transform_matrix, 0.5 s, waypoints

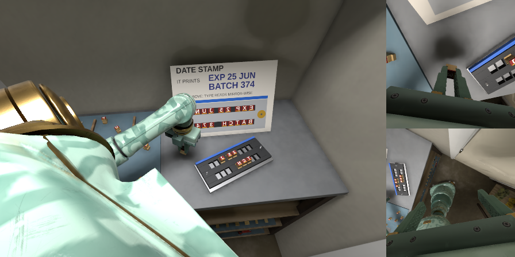R 428 -242 533, 2 0 -100, 0 -100 0, 110. L 327 356 81, -1 1 -100, 35 -93 -1, 15. Base. Head 46 51. Camera 85 55 669, 44 45 -77, 72 -70 0
right matrix: 1.000 0.000 0.018 0.428 0.000 -1.000 0.000 -0.242 0.018 0.000 -1.000 0.533; gripper: 0.110
left matrix: 0.935 0.355 -0.007 0.327 0.355 -0.935 0.005 0.356 -0.005 -0.007 -1.000 0.081; gripper: 0.015
base: 0.000 0.000 0.000
head: 0.802 0.885

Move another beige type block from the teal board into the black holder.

right matrix: 1.000 0.000 0.018 0.428 0.000 -1.000 0.001 -0.241 0.018 -0.001 -1.000 0.533
left matrix: 0.989 -0.145 -0.008 0.388 -0.145 -0.989 0.001 0.231 -0.008 0.001 -1.000 0.080; gripper: 0.000
base: 0.000 0.000 -0.001
